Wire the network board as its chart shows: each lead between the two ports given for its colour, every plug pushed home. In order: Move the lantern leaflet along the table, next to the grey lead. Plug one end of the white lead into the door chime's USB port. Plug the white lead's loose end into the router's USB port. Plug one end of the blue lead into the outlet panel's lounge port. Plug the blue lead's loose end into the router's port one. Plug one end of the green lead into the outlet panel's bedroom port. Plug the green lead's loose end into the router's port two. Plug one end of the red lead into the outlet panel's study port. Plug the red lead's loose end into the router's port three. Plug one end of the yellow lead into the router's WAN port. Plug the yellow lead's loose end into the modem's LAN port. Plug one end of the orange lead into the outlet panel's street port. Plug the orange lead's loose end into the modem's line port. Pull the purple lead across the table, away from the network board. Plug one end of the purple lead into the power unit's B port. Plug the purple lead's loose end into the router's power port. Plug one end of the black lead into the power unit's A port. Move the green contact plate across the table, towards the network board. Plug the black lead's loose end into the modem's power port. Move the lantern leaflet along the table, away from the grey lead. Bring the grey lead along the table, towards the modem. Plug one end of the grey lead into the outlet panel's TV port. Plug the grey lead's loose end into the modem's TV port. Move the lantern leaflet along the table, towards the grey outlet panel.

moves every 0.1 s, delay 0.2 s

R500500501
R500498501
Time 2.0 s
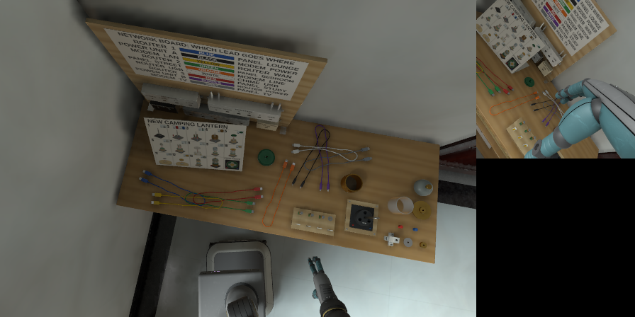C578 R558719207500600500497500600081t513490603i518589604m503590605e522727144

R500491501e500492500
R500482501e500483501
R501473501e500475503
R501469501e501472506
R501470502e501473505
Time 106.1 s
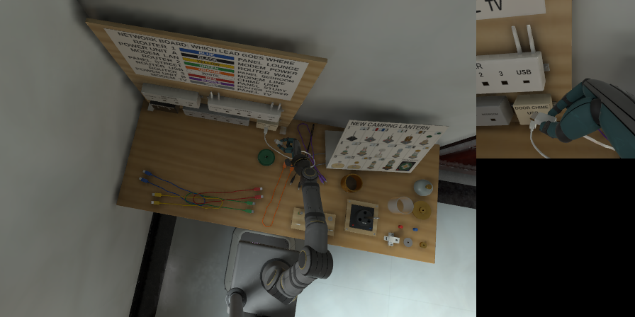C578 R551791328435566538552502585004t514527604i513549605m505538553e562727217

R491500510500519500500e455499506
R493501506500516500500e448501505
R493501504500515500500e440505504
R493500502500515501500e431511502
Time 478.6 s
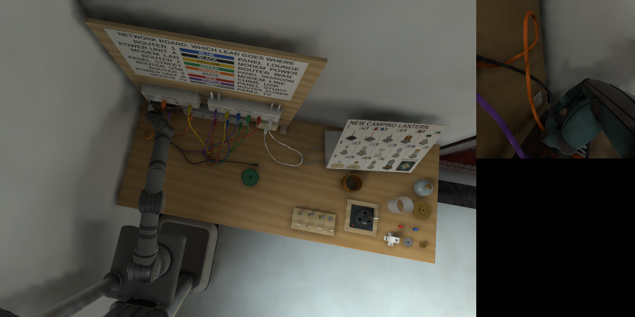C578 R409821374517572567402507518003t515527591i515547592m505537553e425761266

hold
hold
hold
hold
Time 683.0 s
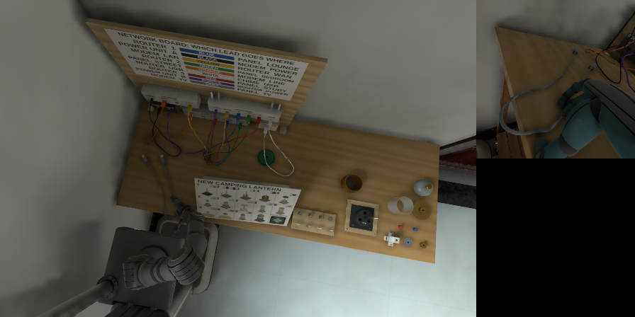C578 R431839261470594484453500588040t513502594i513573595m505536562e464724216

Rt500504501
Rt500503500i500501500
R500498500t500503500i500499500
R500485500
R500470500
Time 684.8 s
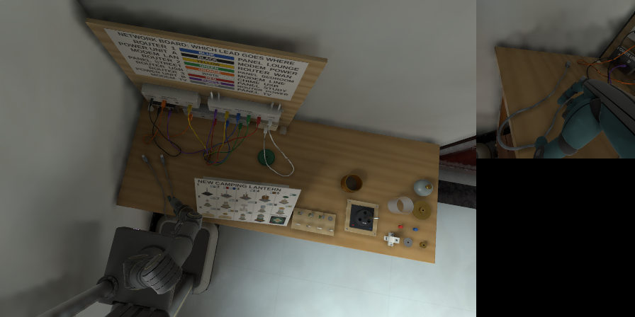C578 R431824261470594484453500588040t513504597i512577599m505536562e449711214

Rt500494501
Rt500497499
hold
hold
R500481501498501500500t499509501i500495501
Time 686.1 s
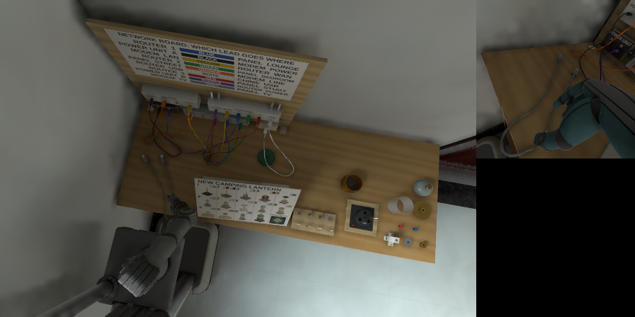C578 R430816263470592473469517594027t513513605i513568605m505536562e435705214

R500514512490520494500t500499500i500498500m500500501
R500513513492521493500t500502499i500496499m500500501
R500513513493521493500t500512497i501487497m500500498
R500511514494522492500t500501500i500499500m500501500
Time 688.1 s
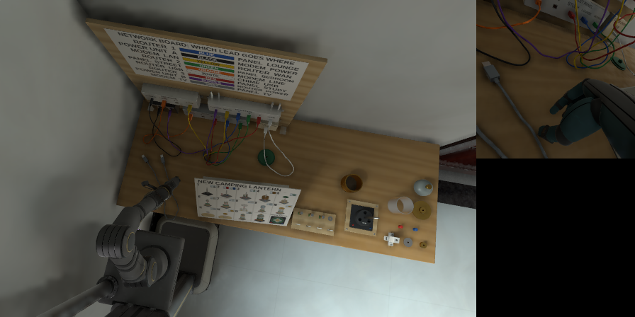C578 R427828291475596513581513557013t513521605i513557606m505537562e416709236

R488488518519514502500
R487487518520513504500
R486485517521512504500
R485484516521511505500
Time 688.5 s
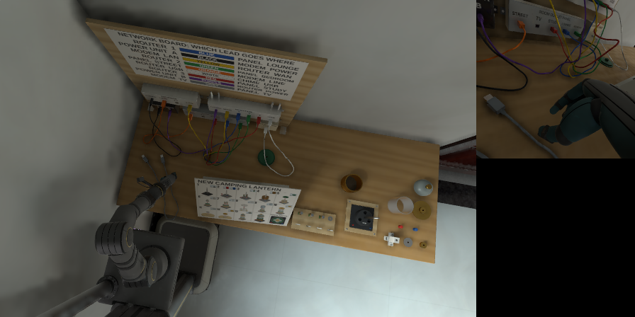C578 R424825299478590537590504543013t513521605i513557606m505537562e414710238

R484484514520510506500
R488488510514507505500
hold
R499498502503501501500
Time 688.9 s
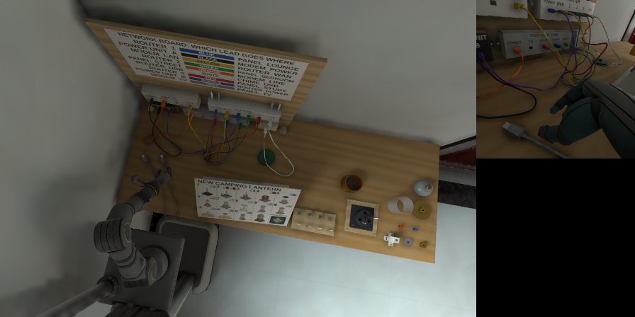C578 R419819305481578560595500531013t513521605i513557606m505537562e412711240

hold
hold
hold
R498511508
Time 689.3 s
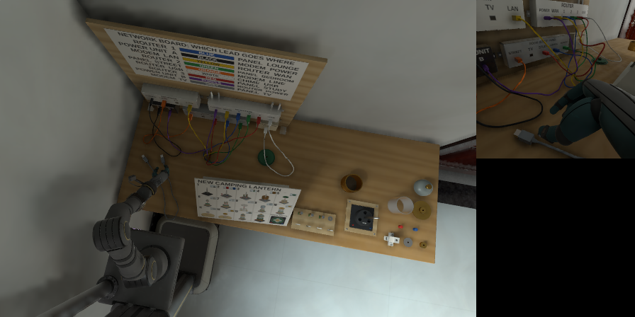C578 R417817306481573566596500528013t513521605i513557606m505537562e412712241

R496523517
R493533524
R493536525
R493534521
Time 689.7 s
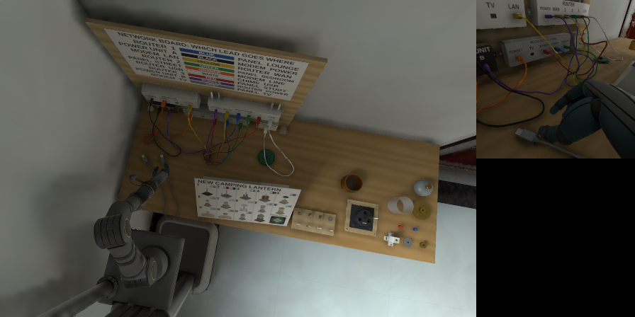C578 R417820308481573566596500528013t513521605i513557606m505537562e411714244

R495531517
R497525511
R499518506
R500511503
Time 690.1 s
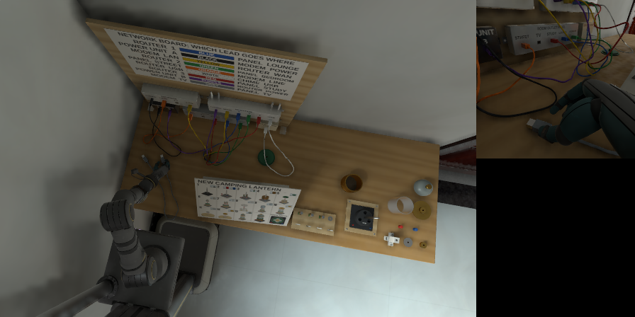C578 R414832316481573566596500528013t513521605i513557606m505537562e410725255

hold
hold
hold
Rt499504500i500496500
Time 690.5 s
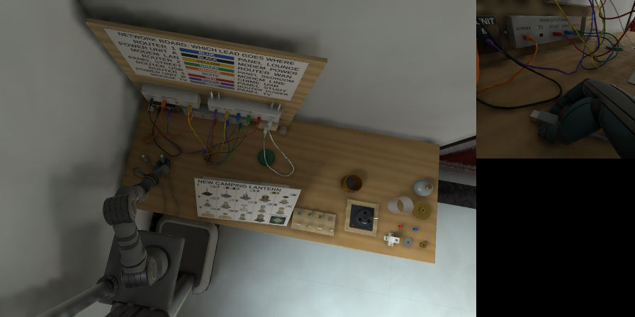C578 R414837318481573566596500528013t513521605i513557606m505537562e409730258

Rt499506500i500494500
Ri500493500
Rt499506500i500493500
Rt500506500i501493500
Rt500505498i501493498
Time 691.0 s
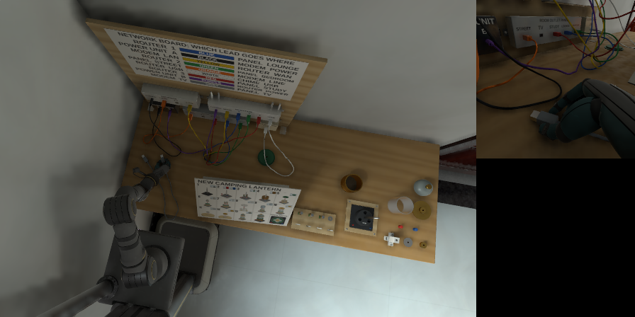C578 R414837318481573566596500528007t513525605i513553606m505537562e409730258

Rt501513495i503486494m500500498
Rt501520492i503480491m500500497
Rt501522492i503480491
Rt501518494i501483493m500500497
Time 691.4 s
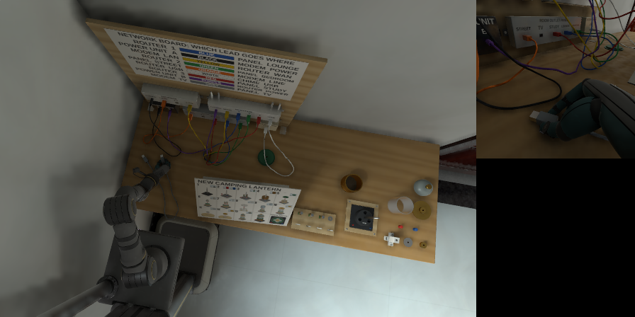C578 R414837318481573566596500528005t513526605i513550606m505537562e409730258

Rt502519493i499481492
Rt502520492i500480491m500500497
R501498500
R501489500t502517494i501483493m500500497
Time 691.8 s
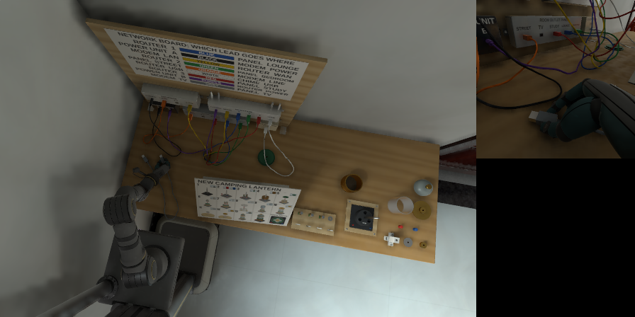C578 R414837318480573566596501528004t513527605i516550606m505537558e409730258

R501478500t501511497i501489496
R504465501500502500500t501509497i501491497m500500498
R508457503500504500500m500501498
R517455506500510500500
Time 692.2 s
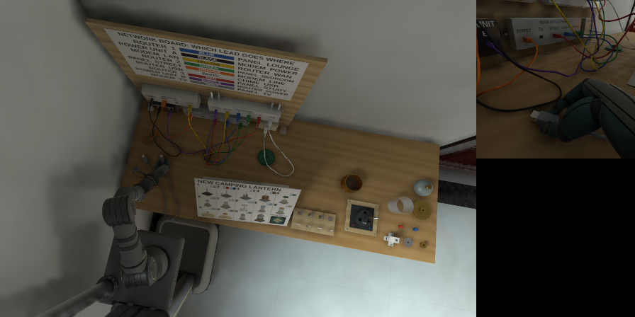C578 R414834318481573566596500528004t513527605i513550606m506537555e409727256

R526458510500514500500
R534466516500518500500
R538474523500518500500
R540485529499518500500
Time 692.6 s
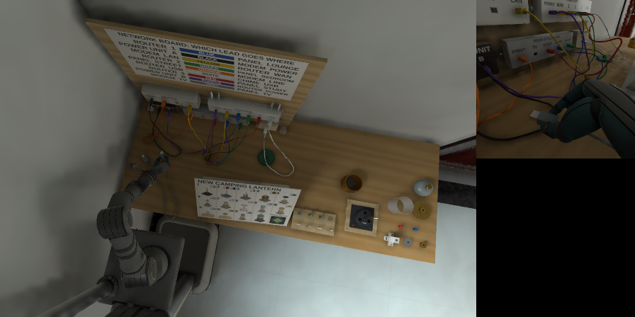C578 R418820319486573567598500520005t513526604i513550606m506538553e411718248

R540493533499516500500
R540499535500514500500
R540503536500512499500
R540506536500509499500t502512497i502489496
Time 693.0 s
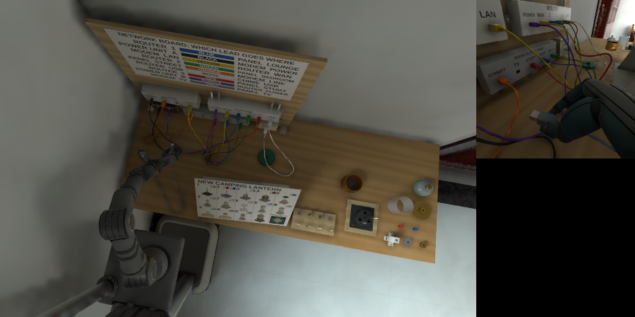C578 R432814328500573568600501499005t513526604i513550606m506538553e413718248

R540509535500508500500t502514496i502487495
R540510535501506500500t502516495i503485494
R539510536501505500500t502518494i503483493
R537509536t502520493i504481492
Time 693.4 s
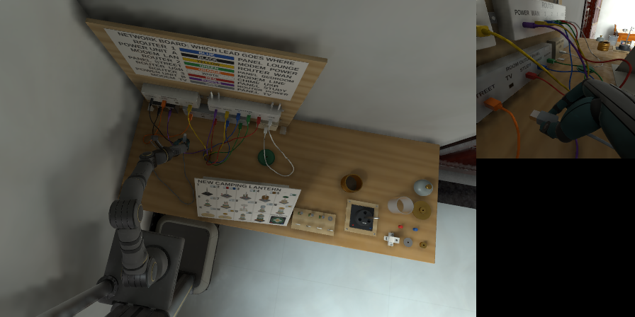C578 R443815338508574567599500488005t514527604i513550606m506538553e417726256

R534509536500502500500t502520492
R526507531t501521492i504479491
R517505526
R508503516501500500500
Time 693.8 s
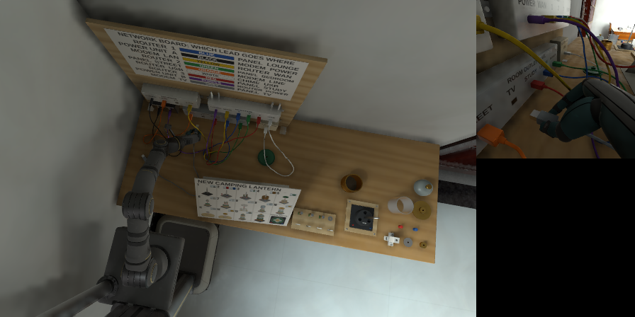C578 R457819351512574567598500482004t514527604i513550605m506538553e422737262

Rt501518494i503482493
Rt501516495i503484494
Rt501510497i502489496m500500499
Rt500510497
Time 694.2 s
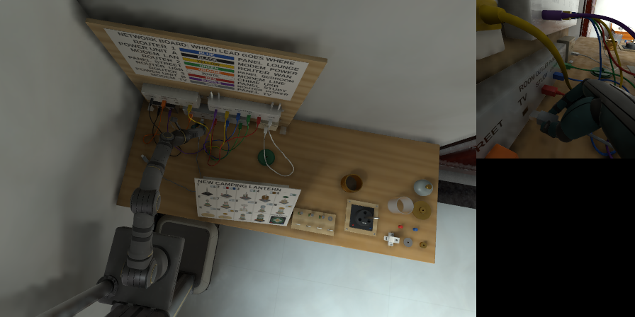C578 R462820358512574567598500481004t513527604i513550606m506538553e425744265

Ri500489496
hold
hold
hold
